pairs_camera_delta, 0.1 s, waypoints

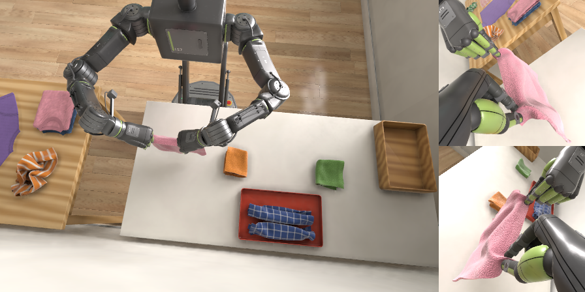R -268 -26 907, 0 28 96, 99 12 -3, 0, tips 15 38 125, 16 54 126, 6 45 63, -10 43 56, -22 42 51. L -105 -8 902, -1 29 96, 100 8 -2, 0, tips 15 -40 126, 16 -56 127, 6 -45 63, -10 -43 56, -22 -42 51. Base. Camera 1125, 0 -29 -96

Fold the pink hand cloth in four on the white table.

R: position x=+3 y=-3 z=-9 rotation rx=+0.1 ry=-0.2 rz=-0.8 thumb thumb_x=+5 thumb_y=+35 thumb_z=-17 index index_x=+7 index_y=-34 index_z=-19 middle middle_x=+0 middle_y=-1 middle_z=+1 ring ring_x=+0 ring_y=+0 ring_z=+0 little little_x=+1 little_y=+0 little_z=+0 | L: position x=+6 y=-3 z=-8 rotation rx=+0.0 ry=+0.6 rz=+0.4 thumb thumb_x=+4 thumb_y=-37 thumb_z=-19 index index_x=+8 index_y=+37 index_z=-20 middle middle_x=+0 middle_y=+0 middle_z=+1 ring ring_x=+0 ring_y=+1 ring_z=+0 little little_x=+1 little_y=+1 little_z=+1 | base forward=+0 left=+0 turn_left=+0.0
